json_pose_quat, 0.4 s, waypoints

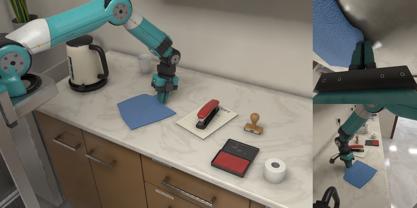R 697 -294 22, -20 13 -97, 82 -53 -24, 5. Camera -238 -957 786, 66 49 -57, 55 -83 -7
{"arm": {"position": [0.697, -0.294, 0.022], "rotation": [0.104, -0.872, -0.475, 0.059], "gripper": 0.005}}

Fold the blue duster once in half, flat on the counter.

{"arm": {"position": [0.673, -0.282, 0.073], "rotation": [0.057, -0.870, -0.487, 0.045], "gripper": 0.006}}
